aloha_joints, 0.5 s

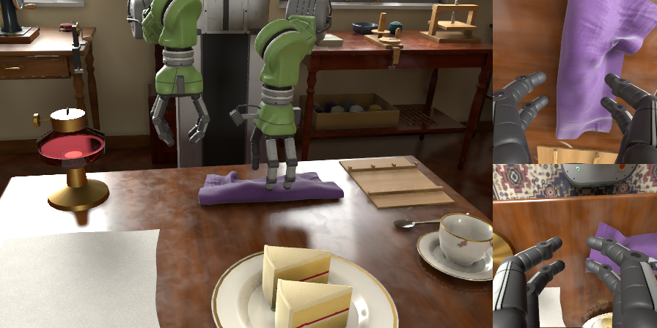R joints -8 -41 53 98 130 135 50, 347 -160 865, 4 0 -100, 3 100 0, 31, tips 18 -24 146, 18 23 146, -18 23 146, -18 -23 147. L joints -27 -15 58 53 39 -115 69, 446 10 816, 2 -2 -100, -100 -7 -2, 76, tips 18 46 147, 18 -46 147, -18 -46 146, -18 46 147. Torso joints 748. Base. Camera 1274 -225 1247, -88 20 -43, 20 98 3
[-0.468, -0.267, 1.004, 0.930, 0.678, -2.007, 1.206, 0.60, 0.018, 0.046, 0.147, 0.018, -0.046, 0.147, -0.018, -0.046, 0.146, -0.018, 0.046, 0.147, -0.144, -0.723, 0.917, 1.704, 2.261, 2.353, 0.865, 0.24, 0.018, -0.024, 0.146, 0.018, 0.023, 0.146, -0.018, 0.023, 0.146, -0.018, -0.023, 0.147, 0.748, 0.000, 0.000, 0.000]

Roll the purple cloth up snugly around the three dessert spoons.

[-0.475, -0.222, 0.967, 0.914, 0.686, -2.040, 1.130, 0.60, 0.018, 0.046, 0.147, 0.018, -0.046, 0.147, -0.018, -0.046, 0.146, -0.018, 0.046, 0.147, -0.129, -0.732, 0.974, 1.644, 2.229, 2.406, 0.815, 0.24, 0.018, -0.023, 0.146, 0.018, 0.023, 0.146, -0.018, 0.023, 0.147, -0.018, -0.023, 0.147, 0.748, 0.000, 0.000, 0.000]
